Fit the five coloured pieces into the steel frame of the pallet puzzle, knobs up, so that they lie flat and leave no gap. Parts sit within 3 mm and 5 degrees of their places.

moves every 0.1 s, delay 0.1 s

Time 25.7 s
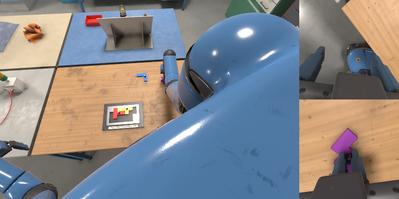C562 R531716410500600500600500501013e530635333 L345672264500600500570500571094e411638227 E455562

R498488498500498500500
R493478493500492500500
R486470484500483500500
R475476471500472500500
R467486461500462500500
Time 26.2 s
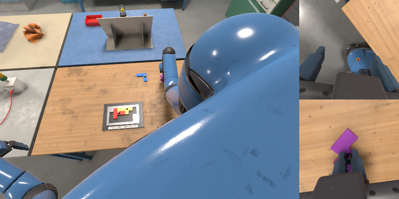C563 R527707406500600500599500515013e529639326 L345672264500600500570500571094e411638226 E455562

R462494457499456500500
R461498456499454500500
R461500455499454500500
R460501454499454500500
R460500455500454501500
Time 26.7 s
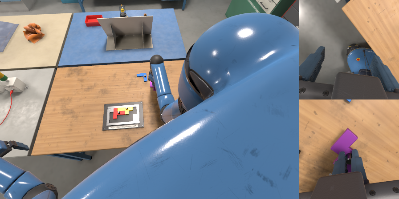C562 R508703383501600500558499582013e524648305 L345672264500600500570500571094e411638226 E455562

R461500455500453501500
R461500455499453500500
R460500455499454500500
R460500455500454501500
R461501456500455501500
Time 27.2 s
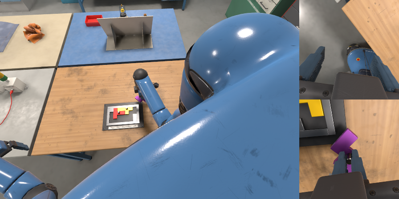C562 R486703358501600501473500596013e524651288 L345672264500600500570500571094e411638227 E455562

R465501460499459500500
R470503466499465500500
R480509477499477501500
R490514489499488501500
R496513496
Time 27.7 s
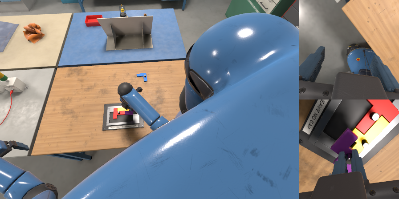C562 R469705339500600500418500558013e526652283 L345672264500600500570500571094e411638227 E455562

R499508499500499500500
R500503500
hold
hold
R500500500
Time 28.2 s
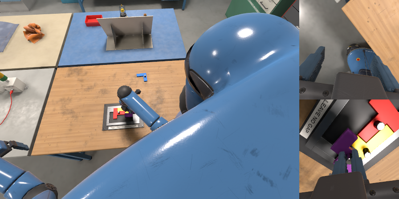C562 R468709338500600500416500554013e526652283 L345672264500600500570500571094e411638227 E455562

R500501500
R500503500
R500504500
R500504499
R500504499
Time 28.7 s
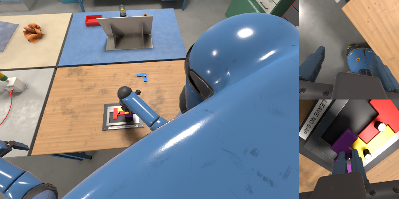C562 R468711338500600500416500554013e526652283 L345672264500600500570500571094e411638226 E455562

R500505500
R500505500
R501504500
R501502500
hold
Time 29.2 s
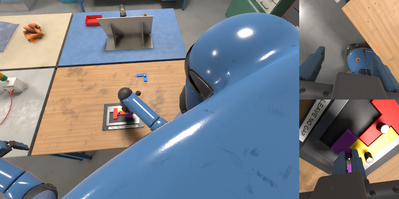C562 R468714338500600500416500554013e526652282 L345672264500600500570500571094e411638226 E455562

hold
R500500500500500500512
hold
hold
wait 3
R500498500
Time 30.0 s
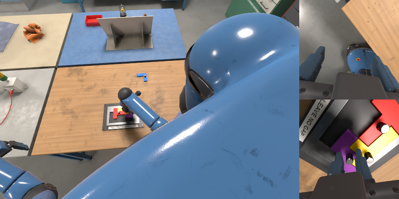C562 R468714338500600500416500554025e526652283 L345672264500600500570500571094e411638227 E455562

R500493499
R503486500500500500509
R508480501500501500500
R516481507500503500500
R526489516500506500500
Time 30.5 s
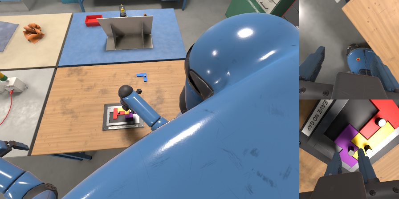C562 R470707338500600500417499555034e527652282 L345672264500600500570500571094e411638227 E455562

R536497524500508500500
R545500530500509500500
R553500533500510499500
R559500531500511499500
R564499526500511499500
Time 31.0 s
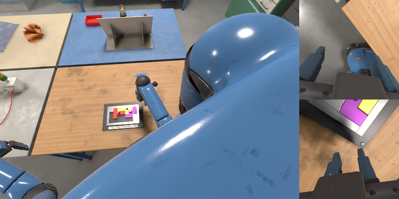C562 R494705353499600500427500568034e529652281 L345672264500600500570500571094e411638226 E455562

R569499520501510499500
R572500514501510499500
R573500507500511499500
R571500501500511499500
R569500495501510499500
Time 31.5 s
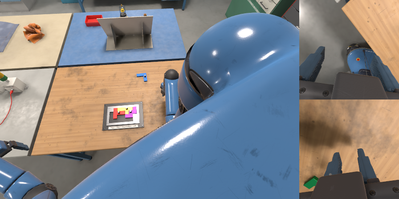C562 R532705361499600500442500582034e529652282 L345672264500600500570500571094e411638227 E455562

R564500489501510498500
R559500484500510498500
R553500486499510499500
R545500494500508499500
R534501500500506499500
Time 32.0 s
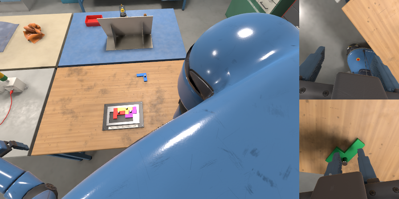C562 R564705356499600500459499591034e531652283 L345672264500600500570500571094e411638227 E455562

R520501502
R509500502500502499500
R503500501500501499500
hold
hold
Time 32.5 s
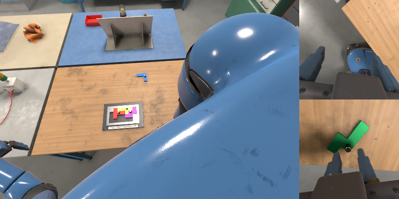C562 R572706356500600500463500593034e533652286 L345672264500600500570500571094e411638226 E455562

hold
R500500500
R500501499
R499506499
R498513499
R499519499
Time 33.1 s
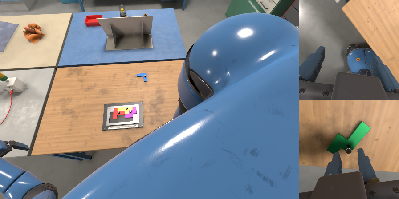C562 R572708356500600500463500593034e533652286 L345672264500600500570500571094e411638227 E455562

R499520499500500500483
R500515499
R500508499
R500503500
hold
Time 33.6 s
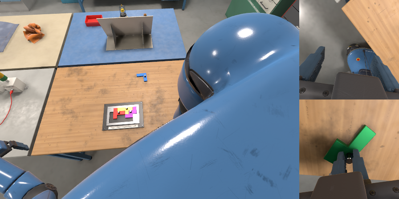C562 R571716355500600500463500593017e533652285 L345672264500600500570500571094e411638226 E455562

hold
R500500500500500500483
hold
hold
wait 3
R500495500
